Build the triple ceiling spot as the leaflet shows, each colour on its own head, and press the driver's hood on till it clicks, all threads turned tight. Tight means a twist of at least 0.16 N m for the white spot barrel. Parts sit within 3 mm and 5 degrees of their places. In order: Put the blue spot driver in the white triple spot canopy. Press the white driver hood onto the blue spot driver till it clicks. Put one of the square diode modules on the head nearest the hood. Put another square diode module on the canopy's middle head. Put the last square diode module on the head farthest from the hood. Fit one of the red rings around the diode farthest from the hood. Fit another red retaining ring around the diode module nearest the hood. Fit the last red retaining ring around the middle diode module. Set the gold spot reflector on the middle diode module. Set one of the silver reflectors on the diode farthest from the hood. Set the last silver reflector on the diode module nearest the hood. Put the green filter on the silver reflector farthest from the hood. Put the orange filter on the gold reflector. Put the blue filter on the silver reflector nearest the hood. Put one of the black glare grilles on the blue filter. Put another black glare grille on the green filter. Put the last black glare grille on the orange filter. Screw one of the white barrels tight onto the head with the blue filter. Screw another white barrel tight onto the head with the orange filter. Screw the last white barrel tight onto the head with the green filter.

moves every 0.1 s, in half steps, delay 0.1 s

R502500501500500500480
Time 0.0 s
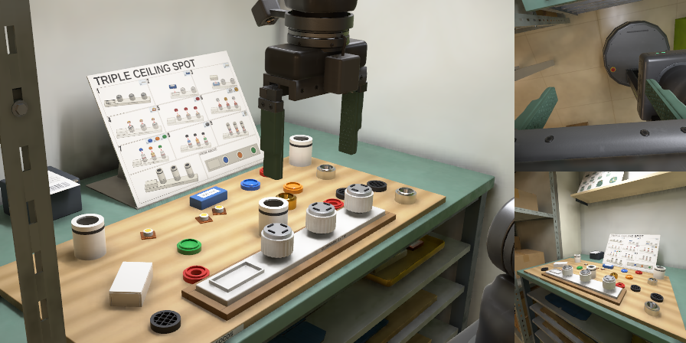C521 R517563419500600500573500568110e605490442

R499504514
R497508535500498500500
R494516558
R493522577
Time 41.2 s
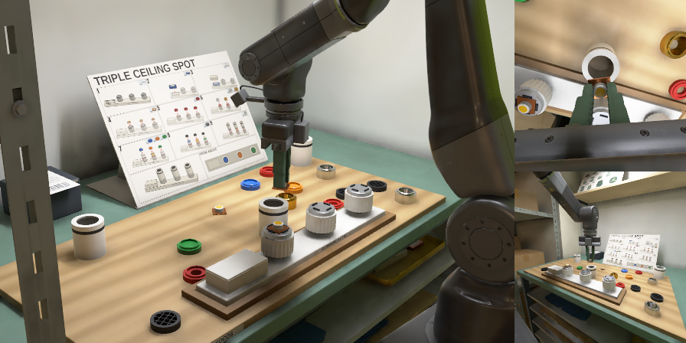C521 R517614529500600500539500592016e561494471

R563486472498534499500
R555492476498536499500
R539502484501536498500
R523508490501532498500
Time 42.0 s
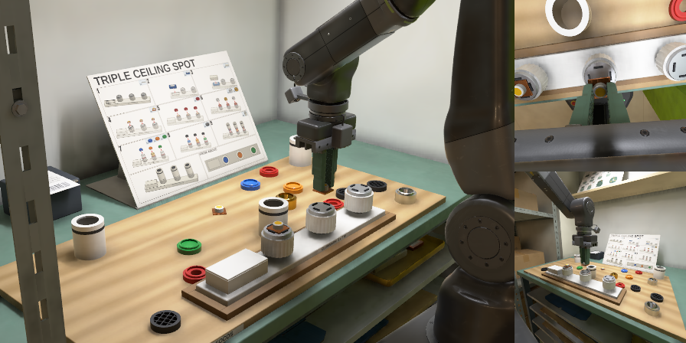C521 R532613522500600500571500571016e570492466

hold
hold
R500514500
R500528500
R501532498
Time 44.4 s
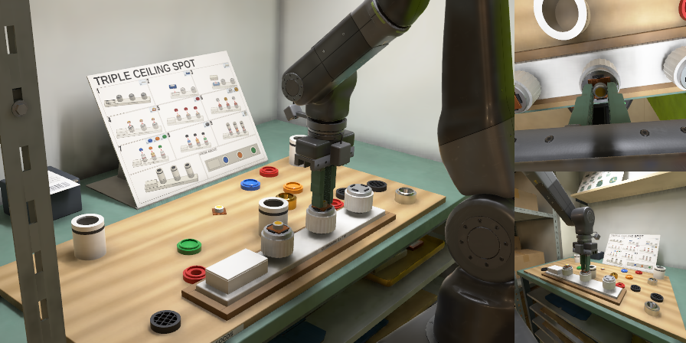C521 R532621522500600500571500571032e565493470

R500498500
hold
hold
R497480500
R491464506
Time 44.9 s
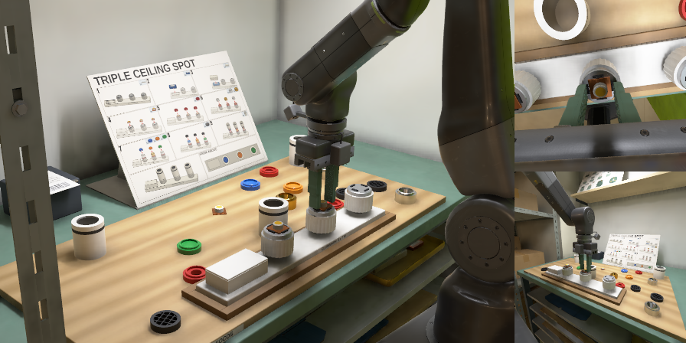C521 R531620523500600500571500571032e565493469

R468466523
R444482538
R429502549500498500500
R425514551500496500500
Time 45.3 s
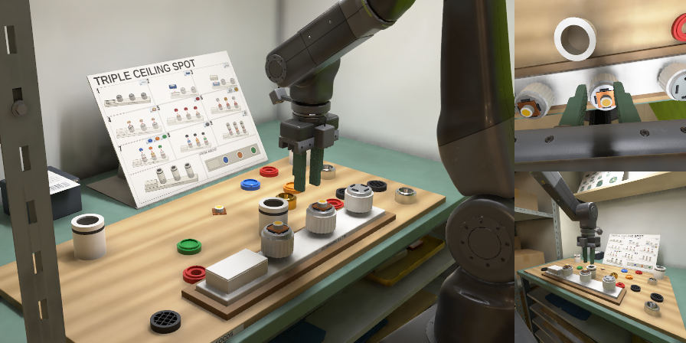C521 R521615530500600500570500571032e560495473

R425522551
R425526551499498502500
R425528551
R426528550502498501500
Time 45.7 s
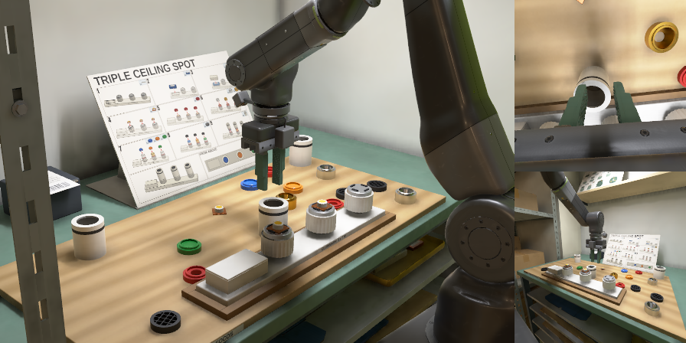C521 R504621542500600499569500572032e546503485

R427530548
R429530549502498501500
R438528543502496501500
R449526535
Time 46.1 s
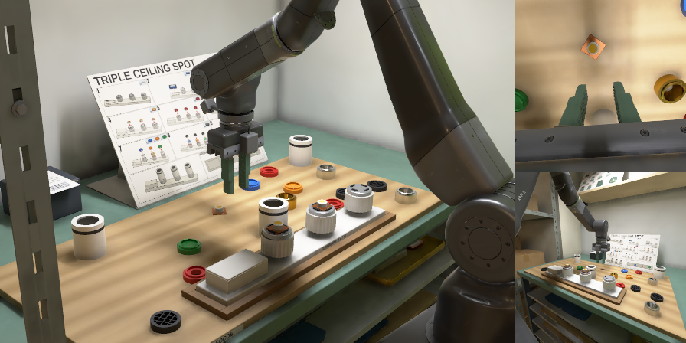C521 R488628552501600500568500574032e534513494

R465524524
R480522513499498502500
R494512505
R499502502
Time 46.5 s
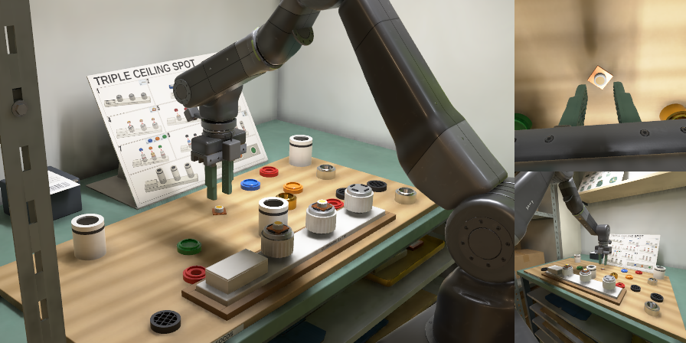C521 R483632556500600499567500575032e529518497

hold
hold
R503512500
R503524500
R501528498
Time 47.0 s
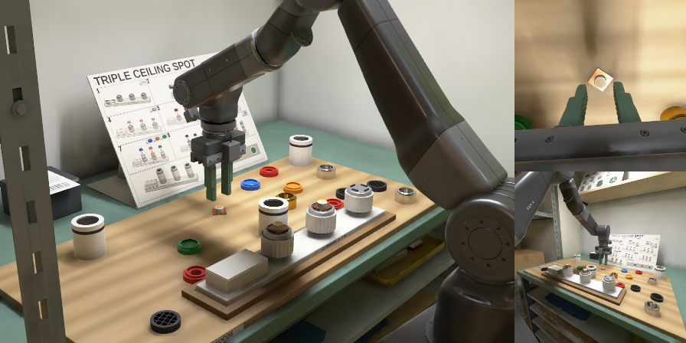C521 R483634556500600499567500575032e528519498

R501522498
R502516497
R501512498
R501506498
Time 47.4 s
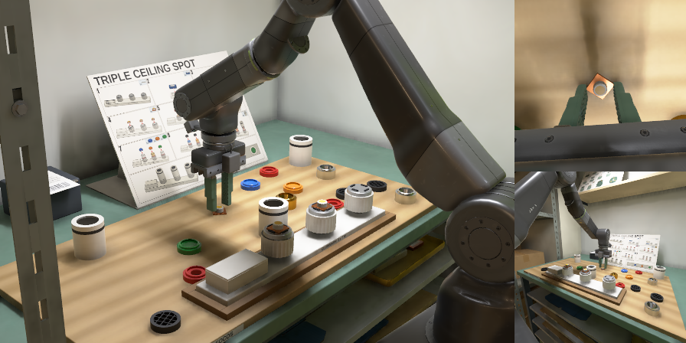C521 R483639556500600499567500575032e526521500

hold
hold
R503498500502500501476
hold
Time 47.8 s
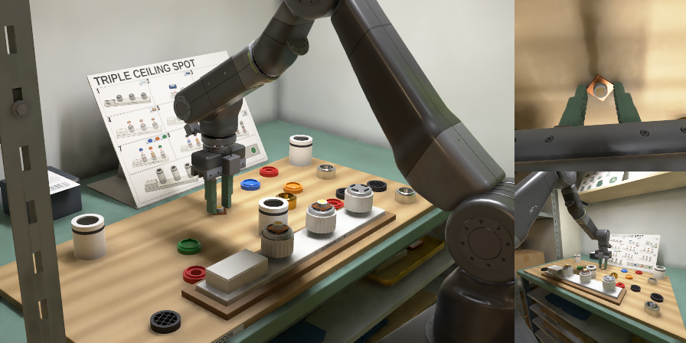C521 R483640556500600500567500575032e526521500

R501500498
hold
hold
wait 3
R508482499
